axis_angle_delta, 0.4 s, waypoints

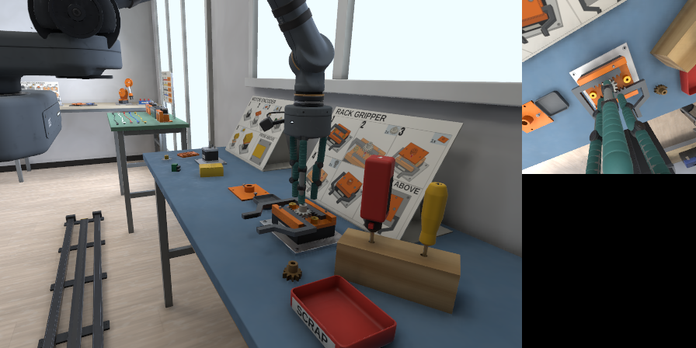R 625 -19 947, 0 0 -100, 28 -96 0, 34. Base. Camera 229 -595 1199, 43 86 -29, 90 -44 2

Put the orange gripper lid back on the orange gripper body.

position: 0.0 5.5 1.4; rotation: 0.00 0.07 1.00 4.7; gripper: 4.3
base: 0.0 0.0 0.0
